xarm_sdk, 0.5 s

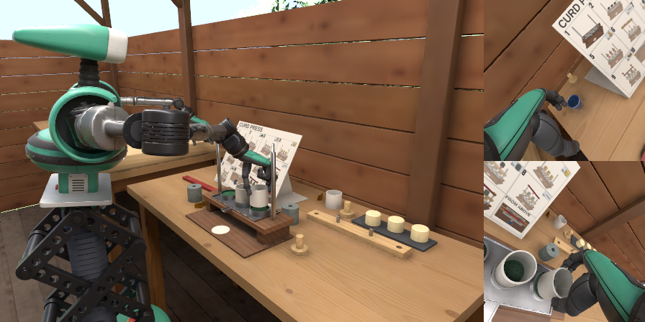R 504 -236 152, 1 -17 -99, 100 5 0, 50, tips 15 13 125, 24 79 125, 6 77 126, -10 43 56, -22 42 51. L 513 462 153, 0 0 -100, -99 14 0, 69, tips 15 -5 125, 23 -89 125, 6 -89 126, -10 -40 66, -22 -39 59. Base. Camera 89 -1187 553, 34 90 -28, 93 -36 -3
right.set_servo_cartesian([503.8, -235.7, 151.6, 179.9, 9.8, 93.0])
right.set_gripper_position(446)
right.move_thumb(15.1, 12.7, 124.5)
right.move_index(23.9, 79.0, 125.5)
right.move_middle(5.9, 77.3, 125.6)
right.move_ring(-9.9, 43.2, 55.8)
right.move_little(-21.7, 41.7, 50.7)
left.set_servo_cartesian([512.8, 462.3, 152.8, -179.8, 0.1, -98.3])
left.set_gripper_position(609)
left.move_thumb(15.2, -4.8, 124.5)
left.move_index(23.4, -88.5, 125.3)
left.move_middle(6.2, -88.5, 125.6)
left.move_ring(-9.8, -40.2, 65.7)
left.move_little(-21.5, -39.1, 59.3)
base.move(0.0, 0.0, 0.0)

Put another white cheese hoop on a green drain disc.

right.set_servo_cartesian([506.2, -236.7, 134.1, 180.0, 9.8, 93.0])
right.set_gripper_position(314)
right.move_thumb(16.3, 31.2, 122.4)
right.move_index(23.5, 69.0, 124.4)
right.move_middle(6.4, 67.5, 123.4)
right.move_ring(-10.0, 43.5, 55.6)
right.move_little(-21.3, 41.7, 50.7)
left.set_servo_cartesian([513.1, 462.2, 152.5, -179.8, 0.1, -98.3])
left.set_gripper_position(611)
left.move_thumb(15.2, -4.9, 124.6)
left.move_middle(6.2, -88.7, 125.6)
left.move_ring(-9.8, -40.1, 65.1)
left.move_little(-20.9, -39.5, 59.4)
base.move(0.0, -0.1, 0.0)
